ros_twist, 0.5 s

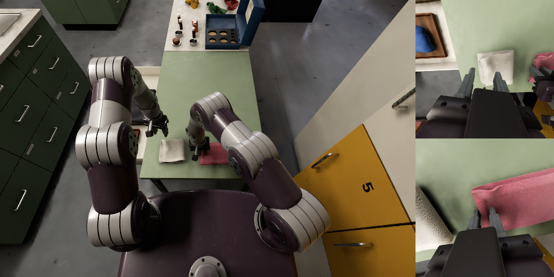R 426 28 143, 1 -11 -99, 3 -99 11, 24. L 481 226 254, 1 0 -100, -24 -97 0, 44. Base. Head 0 60. Camera 9 2 1016, 50 0 -87, 0 -100 0

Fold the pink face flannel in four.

right_twist: {linear: {x: 0.001, y: -0.021, z: 0.000}, angular: {x: -0.16, y: -0.01, z: 0.00}}
right_gripper: {position: 0.006}
left_twist: {linear: {x: 0.000, y: 0.000, z: 0.000}, angular: {x: 0.00, y: 0.00, z: 0.00}}
left_gripper: {position: 0.044}
cmd_vel: {linear: {x: 0.000, y: 0.000}, angular: {z: 0.000}}
head: {pan: 0.00, tilt: 0.00}
